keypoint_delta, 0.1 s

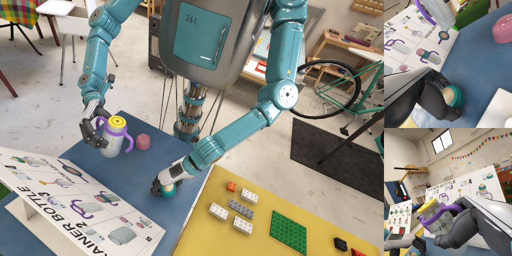R -162 446 356, 78 41 -48, -44 -19 -88, 51, tips 15 10 124, 21 76 125, 4 77 125. L 27 596 286, 0 100 0, 92 0 40, 54, tips 15 -10 124, 21 -80 126, 4 -79 125. Base. Camera 613, 13 71 70, 98 -19 0

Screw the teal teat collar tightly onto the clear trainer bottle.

R500500500493497488506502513t502538491i499477494m501486496 L500500500483499492517499507t502472495i500517497m500506498
